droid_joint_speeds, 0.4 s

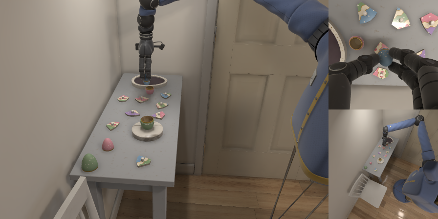R joints 119 43 -125 96 -73 20 41, 810 -353 143, 0 2 -100, -15 99 2, 15, tips 0 -18 176, 15 19 178, -15 21 178. Torso joints 603. Base. Camera 422 901 701, 20 -84 -50, -97 -24 1

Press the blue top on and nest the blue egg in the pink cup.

[0.03, 0.16, -0.14, -0.15, 0.00, 0.00, -0.32, 0.99, 0.000, 0.000, 0.000, 0.000, 0.000, 0.000, 0.000, 0.000, 0.000, 0.002, 0.000, 0.000, 0.000]
